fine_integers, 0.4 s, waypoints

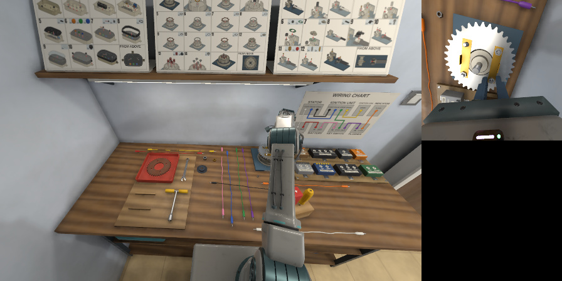R 724 -227 101, 0 -1 -100, 96 29 0, 18. Base. Head 2 41. Camera 8 153 761, 75 3 -66, 4 -100 0
72405,-22747,10069,18683,25210,-72,1808,0,0,0,399,7190

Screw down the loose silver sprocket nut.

72358,-22712,10118,6537,30743,-108,1807,-3,-1,-7,401,7188
